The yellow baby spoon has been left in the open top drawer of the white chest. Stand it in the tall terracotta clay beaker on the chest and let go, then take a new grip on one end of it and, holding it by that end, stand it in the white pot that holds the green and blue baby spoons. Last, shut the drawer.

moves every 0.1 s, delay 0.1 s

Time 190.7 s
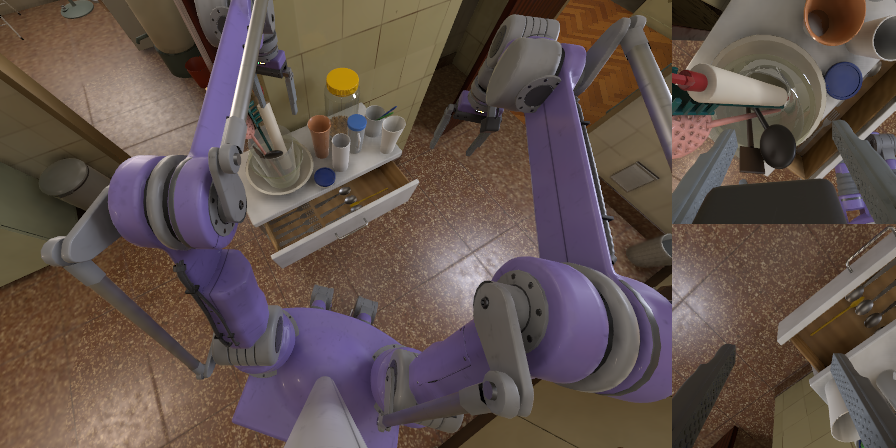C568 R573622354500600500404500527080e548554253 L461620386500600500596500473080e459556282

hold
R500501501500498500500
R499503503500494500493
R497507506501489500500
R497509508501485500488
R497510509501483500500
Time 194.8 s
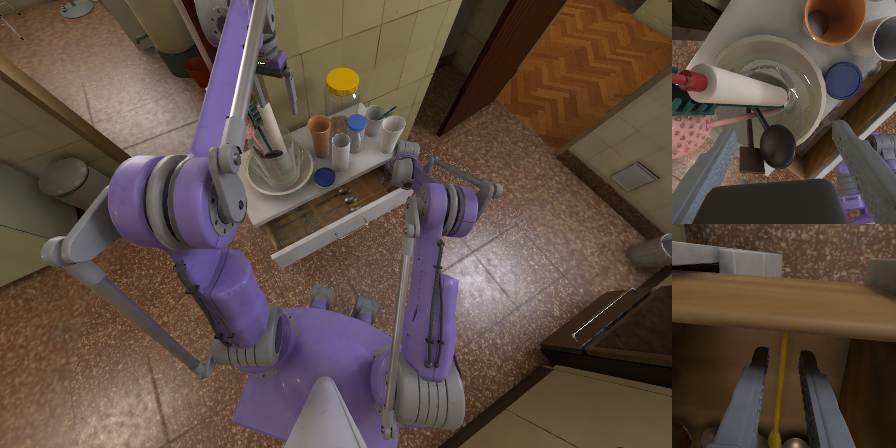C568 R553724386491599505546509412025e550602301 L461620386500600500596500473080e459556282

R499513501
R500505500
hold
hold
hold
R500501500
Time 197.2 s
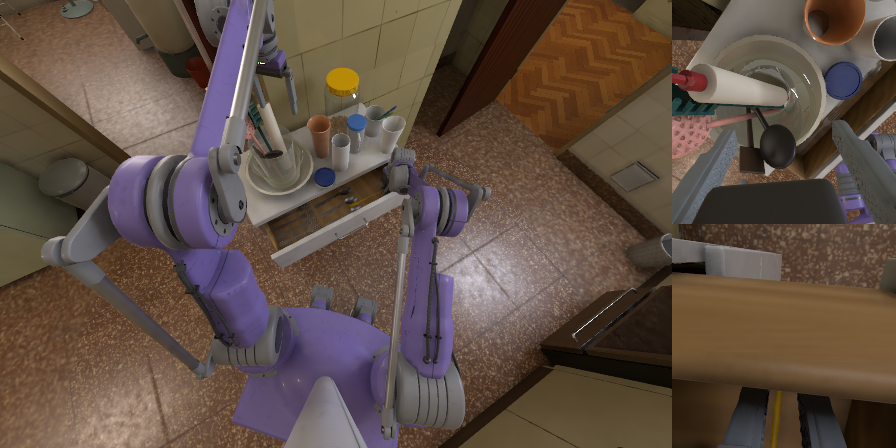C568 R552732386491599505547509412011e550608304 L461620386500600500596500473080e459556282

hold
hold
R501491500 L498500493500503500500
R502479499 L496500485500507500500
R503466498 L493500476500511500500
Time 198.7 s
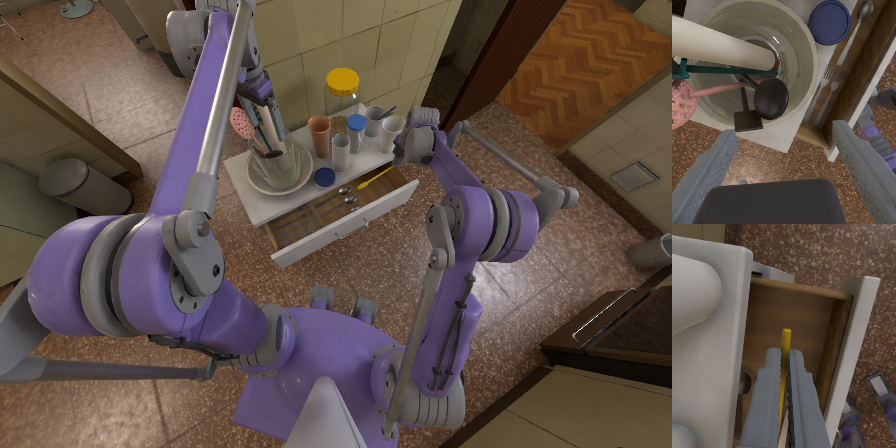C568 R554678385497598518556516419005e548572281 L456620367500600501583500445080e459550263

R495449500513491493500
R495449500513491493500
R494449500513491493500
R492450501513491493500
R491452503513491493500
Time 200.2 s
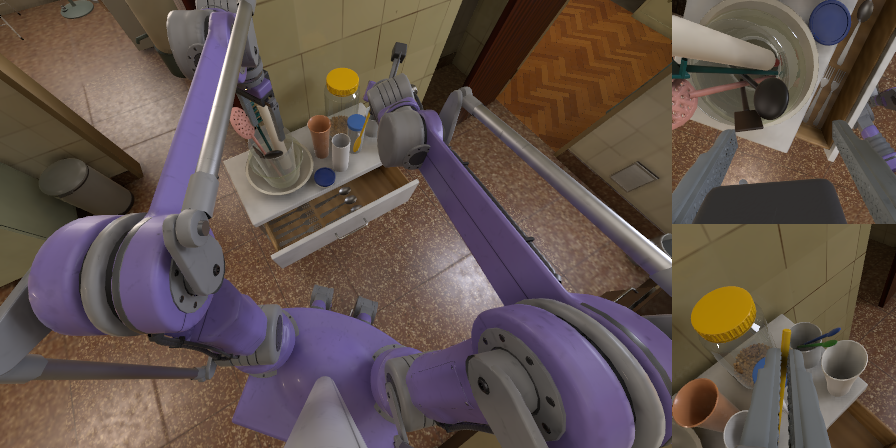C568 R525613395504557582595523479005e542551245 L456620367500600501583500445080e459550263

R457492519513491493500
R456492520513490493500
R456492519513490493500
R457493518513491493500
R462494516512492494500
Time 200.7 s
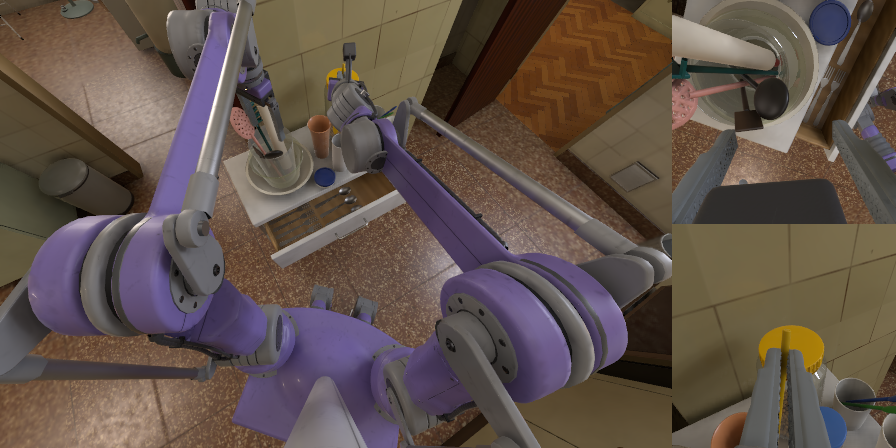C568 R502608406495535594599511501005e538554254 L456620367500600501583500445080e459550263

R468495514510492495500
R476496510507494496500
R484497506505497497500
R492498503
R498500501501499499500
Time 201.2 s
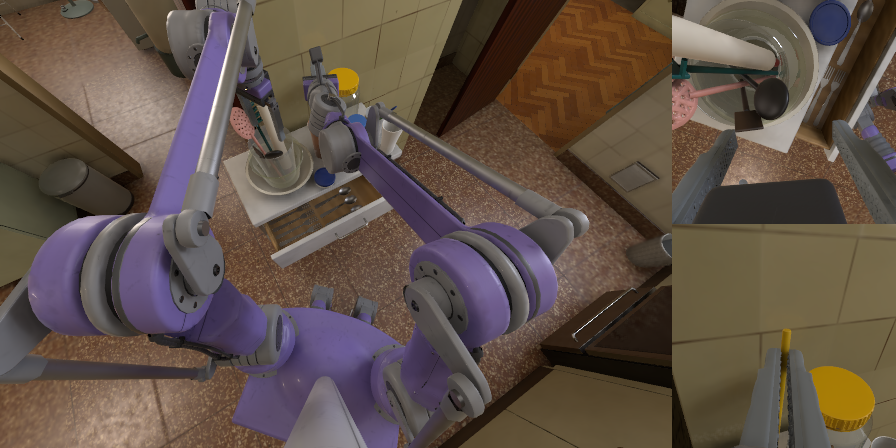C568 R486606412486520597599501514005e533559262 L456620367500600501583500445080e459550263

hold
hold
R500510500
R500521500499500500500
R500533500498500500500
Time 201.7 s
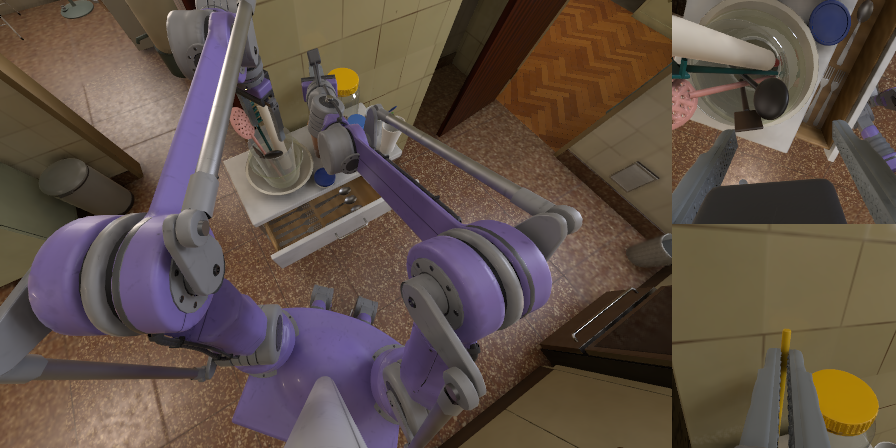C568 R485608413485519597599500515005e532559263 L456620367500600501583500445080e459550263

R500542500498500500500
R501544500498500500500
R500543500497500500500
R500539501497500499500
R500533501497500499500
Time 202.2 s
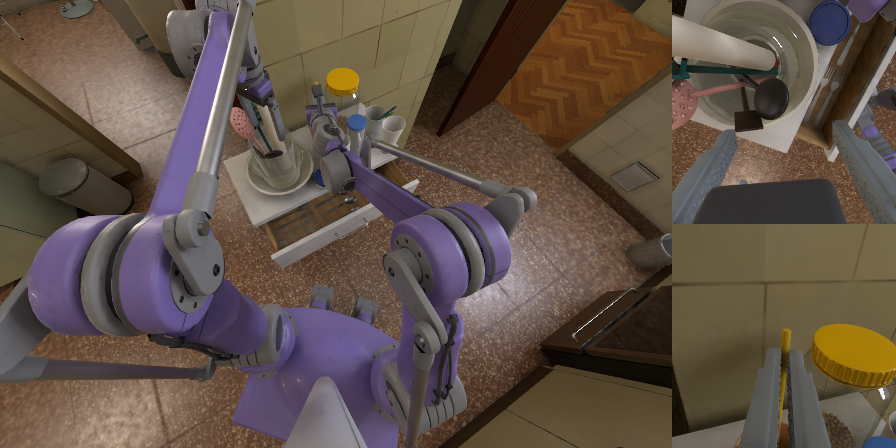C568 R485629413485522596599500515005e529565271 L456620367500600501583500445080e459550263

R499529501496500500500
R499527501497500500500
R500523501497500499500
R500517501
R500509501
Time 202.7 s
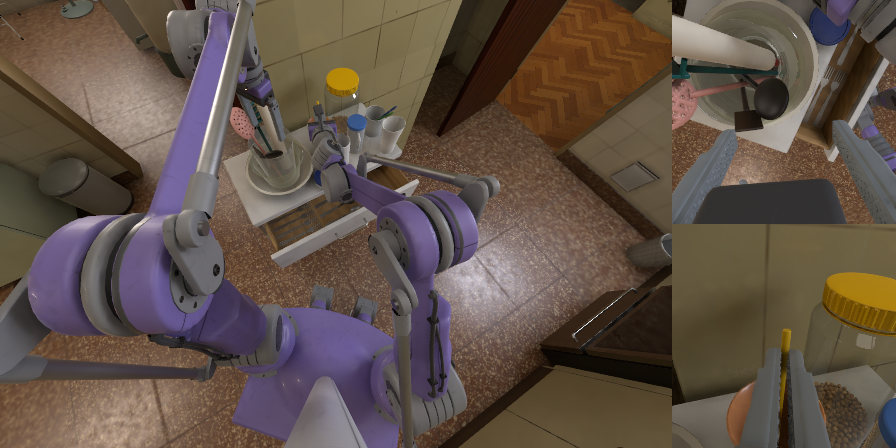C568 R485645413486527595599500515005e527571278 L456620367500600501583500445080e459550263

hold
R499500500
hold
R500500500500500500525
hold
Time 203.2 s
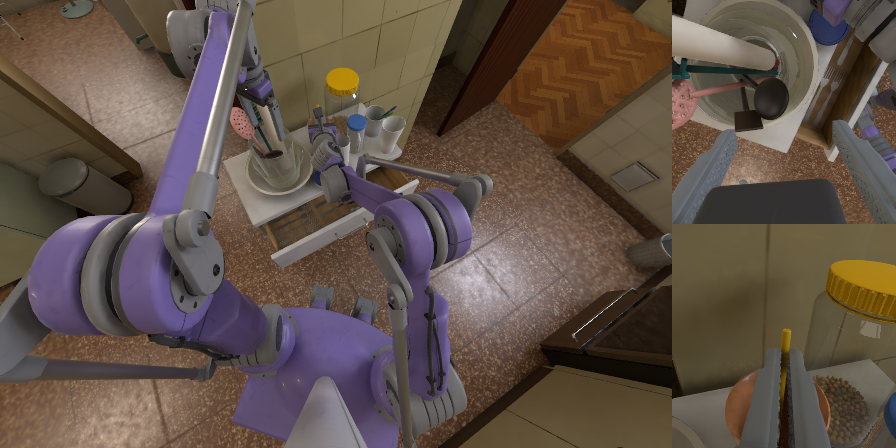C568 R485648414486528595599500515005e526572280 L456620367500600501583500445080e459550263

hold
hold
R500500500499500500500
R500499500497500500500
R500497500494500499500
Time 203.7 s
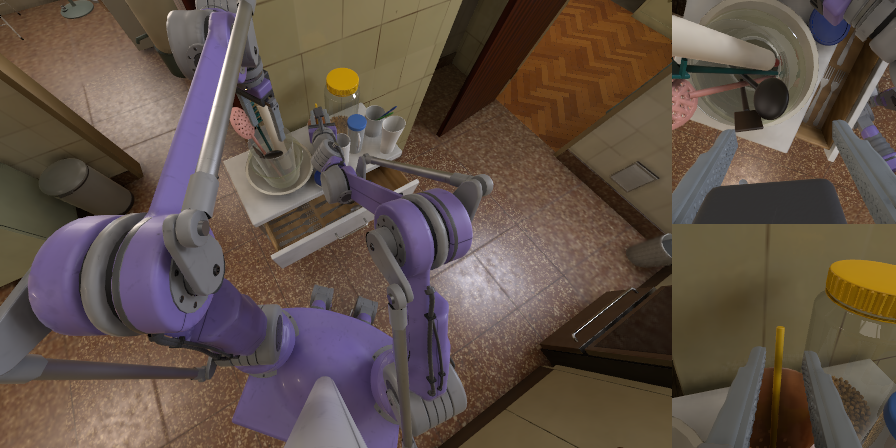C568 R485648414486528595599500515030e526572279 L456620367500600501583500445080e459550263

R500496500489500498500
R500496500486500498500
R500495500484500498500
R500494499483500498500
R500494499484500497500
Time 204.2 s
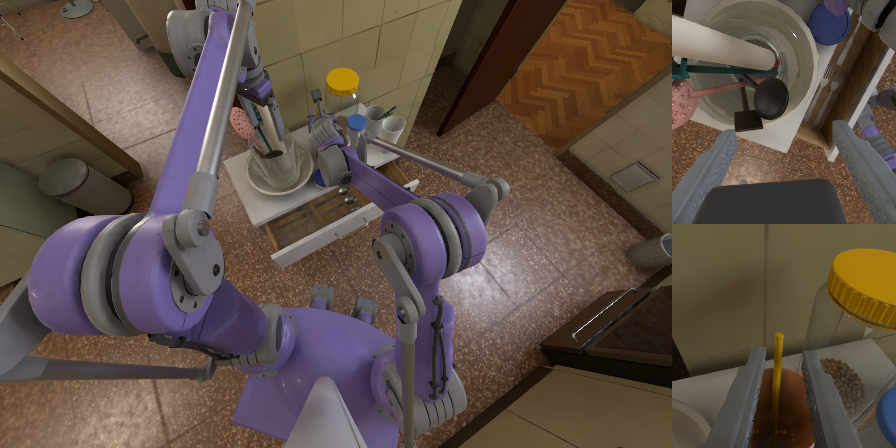C568 R485646414487549586599500515030e528568276 L456620367500600501583500445080e459550263

R500494499484500497500
R500495499486500498500
R500496499488500499500
R500496499491500499500
R500497499494500499500
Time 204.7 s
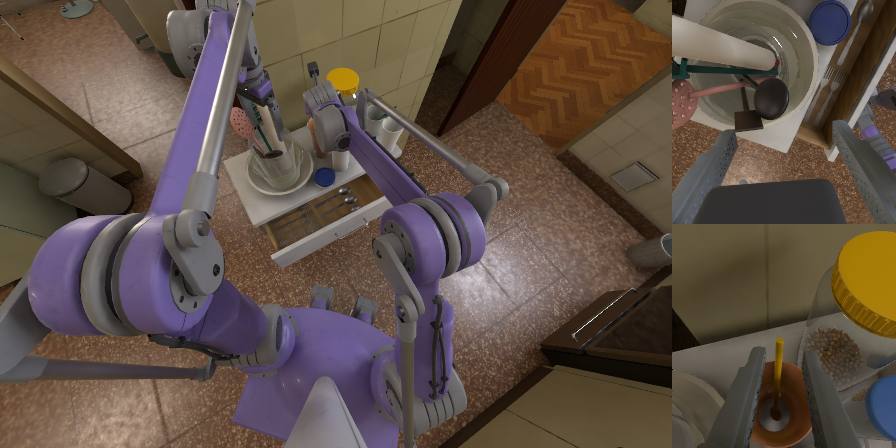C568 R485643413489571569599500515030e528569277 L456620367500600501583500445080e459550263

hold
hold
hold
R498506505501500498496
R496512509502500497492
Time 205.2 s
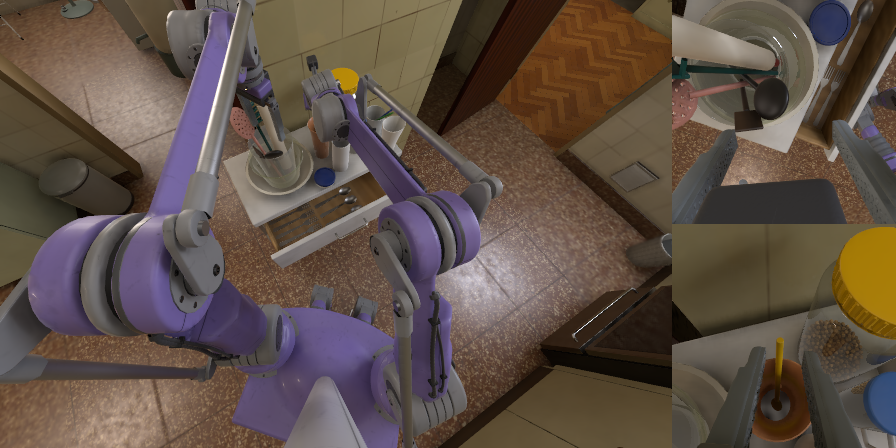C568 R485642413490575565599500515030e527570278 L456620367500600501583500445080e459550263

R497513511502500498500
R498511509
R499506505
hold
hold
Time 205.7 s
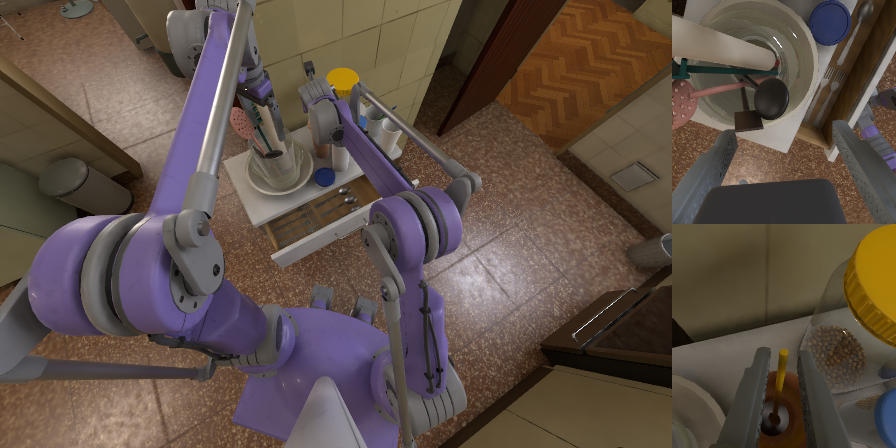C568 R484647417492574567599497515022e525574282 L456620367500600501583500445080e459550263

R500500500500500500478
hold
hold
hold
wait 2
R500490499501500500500
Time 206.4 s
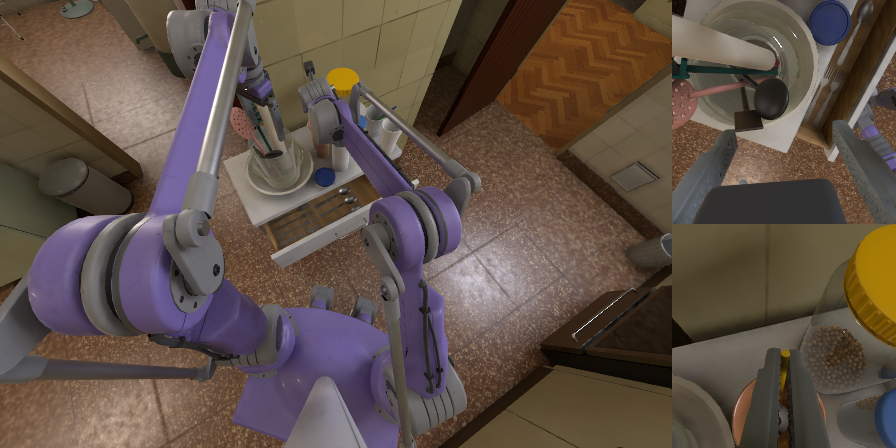C568 R484647417492574567599497515005e525574282 L456620367500600501583500445080e459550263

R501477498502501500500
R501464497503501501500
R500455496505501501500
R501450496506501501500
R501448496505501501500
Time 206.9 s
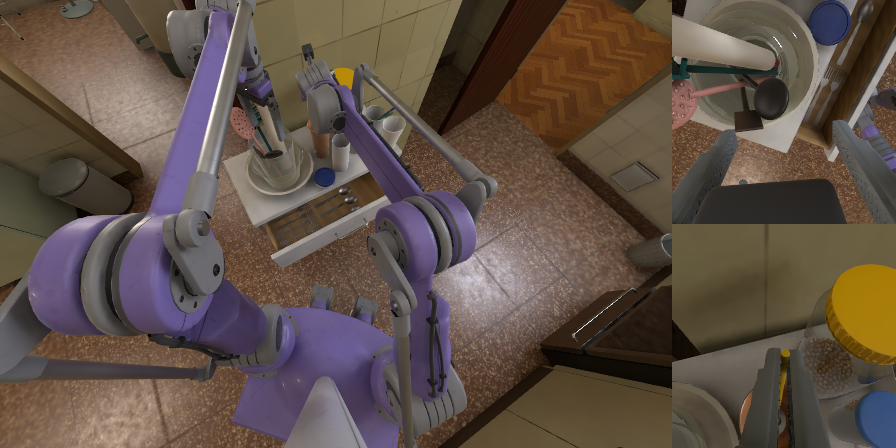C568 R484633416492571570599497514005e526569277 L456620367500600500583500445080e459550263

R502448496505502501500
R505450495506502501500
R520463491507504502500
R537478487508508502500
R548490485507509502500
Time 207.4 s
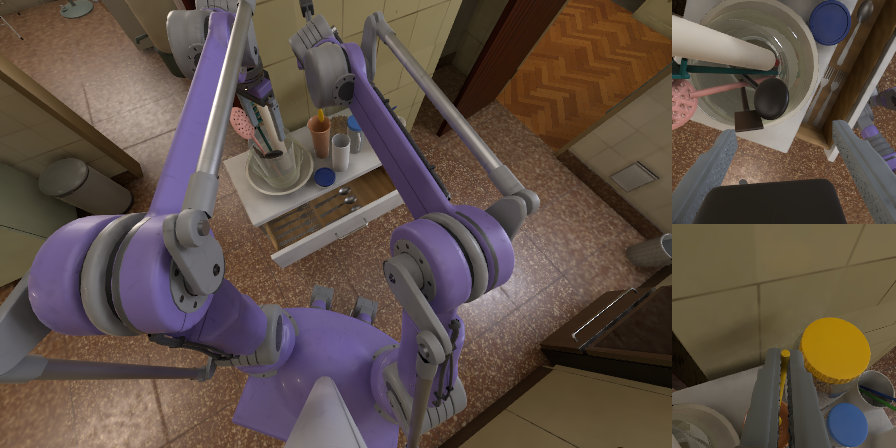C568 R488606413494563578600498509005e531562267 L456620367500600500583500445080e459550263

R552497485507510502500
R553501490508511502500
R552502498508513502500
R549503513508514502500
R544505526509514502500
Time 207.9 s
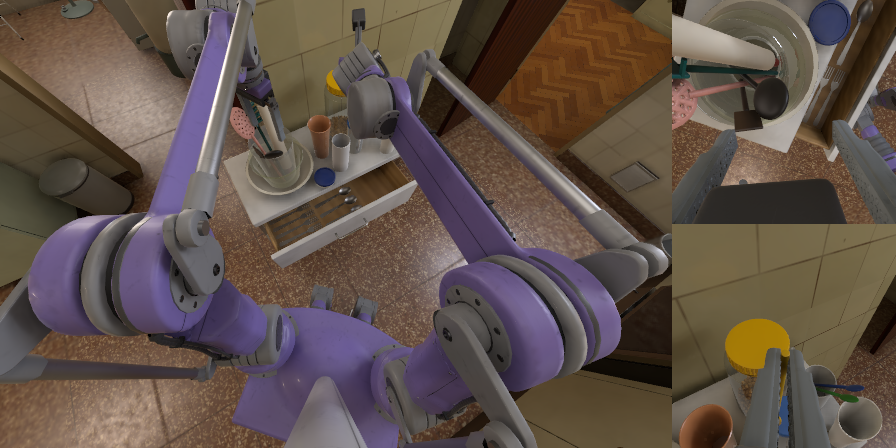C568 R516604407508550586599503489005e539554255 L456620367500600501583500445080e459550263

R536509535510514502500
R528513537509513502500
R519522528506509502500
R511528516504505501500
R505525507
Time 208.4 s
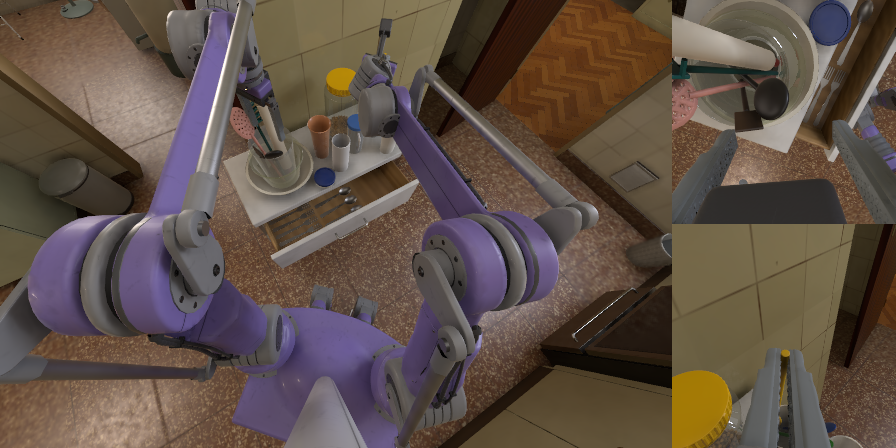C568 R534611423527537589594510467005e537562269 L456620367500600501583500445080e459550263

R501519502500501500500
R500510500
R500503499
hold
R500500500
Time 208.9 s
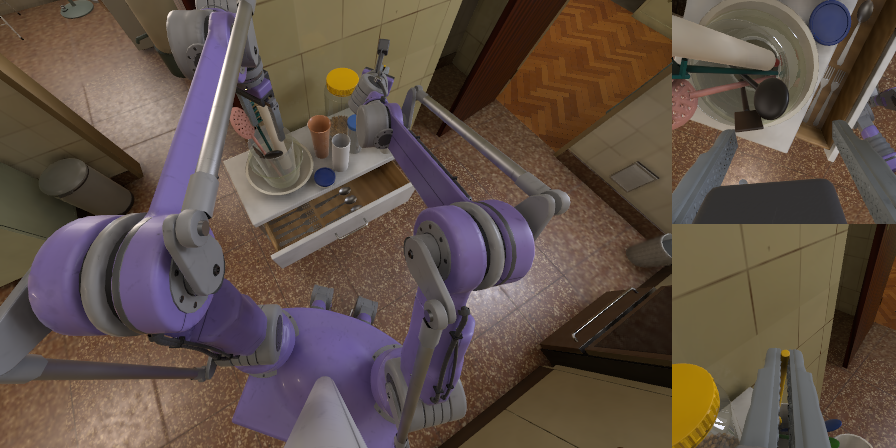C568 R536619425529536589593511465005e537565273 L456620367500600501583500445080e459550263

R500502500
R500510500
R500519500502500501500
R500528501503500501500
R500533501503501501500
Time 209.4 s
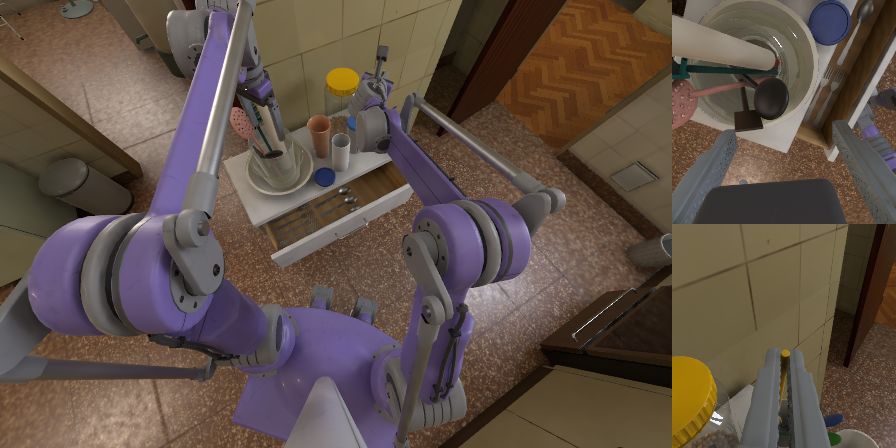C568 R536624425529535589593512465005e536566274 L456620367500600501583500445080e459550263

R500533499503501501500
R499530498504500501500
R500527497504500501500
R501523496504501501500
R501519496504501501500
